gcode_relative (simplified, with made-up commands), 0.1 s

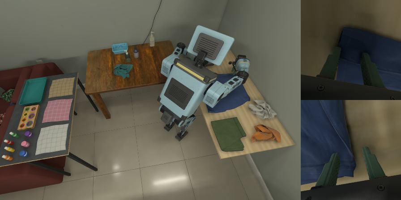R 678 -185 841, 1 0 -100, 69 72 0, 42. L 384 69 826, 1 1 -100, 72 -70 0, 37. Base. Camera -850 -430 2207, 37 41 -83, 70 -71 -4

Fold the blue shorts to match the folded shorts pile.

T1 G91 G1 X-0.2 Y-1.4 Z-4.9
